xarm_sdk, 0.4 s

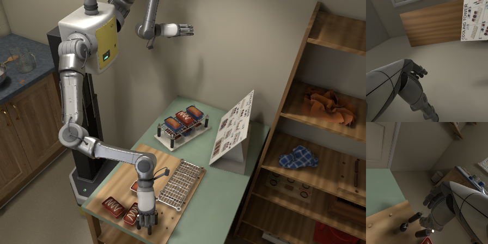R 598 -672 133, 0 0 -100, 33 -94 0, 32, tips 15 27 134, 25 75 135, 6 75 135, -11 76 131. L 456 230 515, 31 88 -37, -92 18 -35, 104, tips 9 10 133, 25 -112 135, 6 -113 135, -11 -113 131. Camera 836 -1297 1245, -16 74 -66, 96 27 7
right.set_servo_cartesian([597.9, -672.4, 133.3, 179.8, 0.1, 19.4])
right.set_gripper_position(261)
right.move_thumb(14.6, 26.7, 134.1)
right.move_index(24.7, 74.8, 135.1)
right.move_middle(6.4, 74.6, 135.0)
right.move_ring(-11.2, 75.5, 131.4)
left.set_servo_cartesian([456.2, 230.4, 515.2, -136.0, 59.3, -61.2])
left.set_gripper_position(850)
left.move_thumb(8.8, 9.9, 133.1)
left.move_index(24.9, -112.5, 134.8)
left.move_middle(6.5, -112.5, 135.3)
left.move_ring(-11.4, -113.3, 131.3)

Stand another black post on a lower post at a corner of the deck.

right.set_servo_cartesian([598.0, -671.9, 92.7, 180.3, -0.1, 19.9])
right.set_gripper_position(258)
right.move_thumb(14.8, 26.2, 133.8)
right.move_index(24.4, 74.6, 135.2)
right.move_middle(6.4, 74.5, 134.9)
right.move_ring(-11.2, 75.5, 131.5)
left.set_servo_cartesian([456.1, 230.4, 515.3, -136.0, 59.3, -61.2])
